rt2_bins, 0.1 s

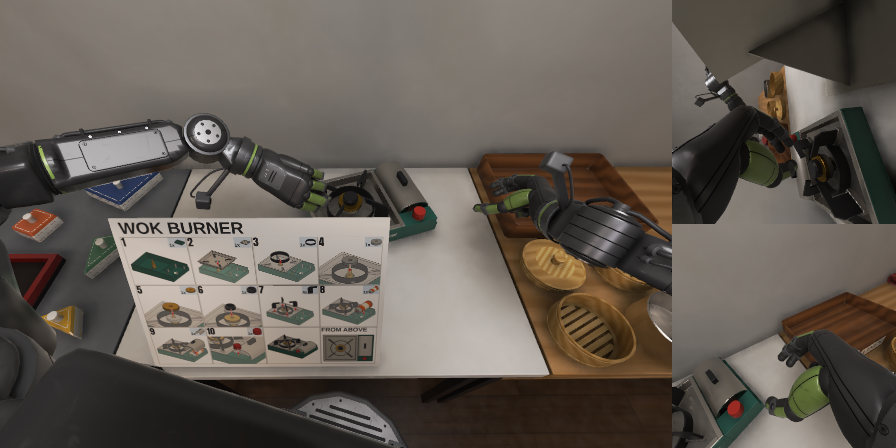R 551 -170 178, 36 60 -71, 86 -51 1, 53, tips 15 13 124, 24 81 126, 6 80 125, -10 41 65, -22 39 59. L 475 165 169, 61 -37 -71, 50 86 -2, 16, tips 15 -31 124, 23 -63 125, 6 -62 125, -10 -41 66, -21 -39 60. Base. Head 15 53. Camera 94 19 611, 58 16 -80, 26 -97 0

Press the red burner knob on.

0 128 128 128 128 128 129 117 128 128 128 128 128 128 128 128 128 128 128 128 128 128 128 128 128 128 128 128 128 212 128 128 128 128 128 128 128 128 128 128 128 128 128 128 128 128 128 128 128 128
